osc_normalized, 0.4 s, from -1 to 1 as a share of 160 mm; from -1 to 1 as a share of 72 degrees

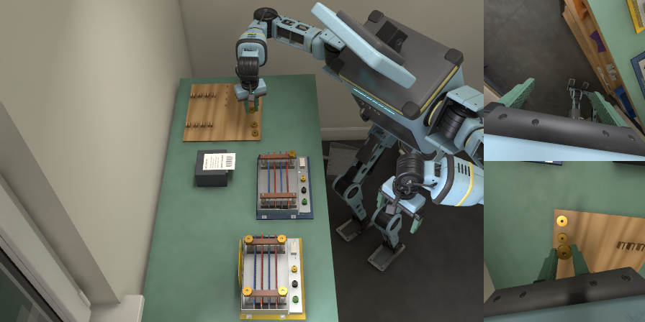R 379 -397 110, 0 -1 -100, 91 -41 0, 26. L 429 316 201, -1 0 -100, 0 -100 0, 110. Base. Camera 1243 713 1445, -38 -53 -76, -76 64 -7

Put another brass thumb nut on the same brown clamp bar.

[0.246, 0.370, 0.096, 0.002, -0.002, 0.217, 1.00, 0.000, 0.000, 0.000, 0.000, 0.000, 0.000, -1.00, 0.000, 0.000, 0.000]
